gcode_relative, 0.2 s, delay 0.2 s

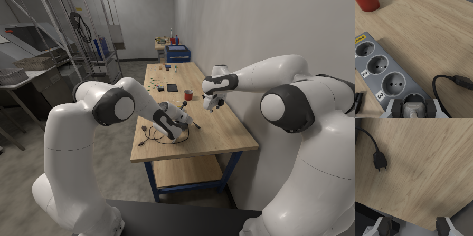R 662 -202 162, -7 -6 -100, 68 -73 0, 58. L 661 13 75, 59 -40 -70, -56 -83 0, 30. Camera -79 5 666, 78 5 -63, 7 -100 0

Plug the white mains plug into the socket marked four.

T2 G91 G1 X-1.8 Y1.4 Z-9.6 A0.2 B0.4 C0.0 S0.2
